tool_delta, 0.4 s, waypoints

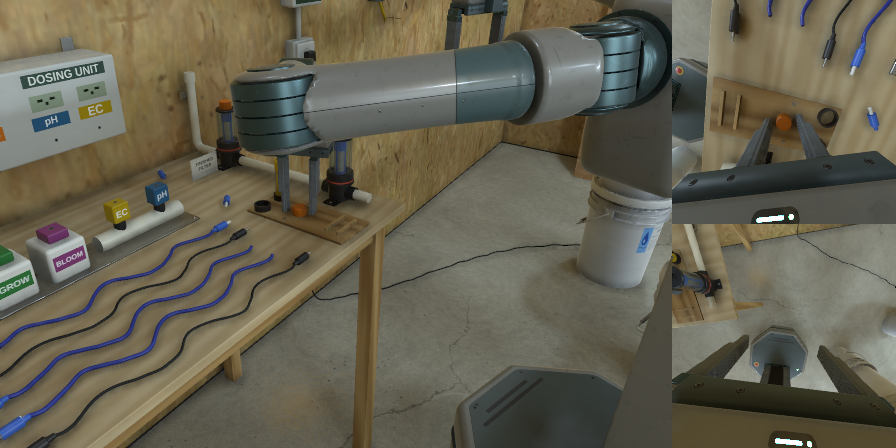R 293 257 1163, 0 100 0, 78 0 63, 128. L -69 491 973, -1 100 0, -98 -1 20, 45. Base. Camera 1294, 1 48 88, 100 -1 0

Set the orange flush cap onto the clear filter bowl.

R500500500500500500500 L500500501500500500473 B500500500
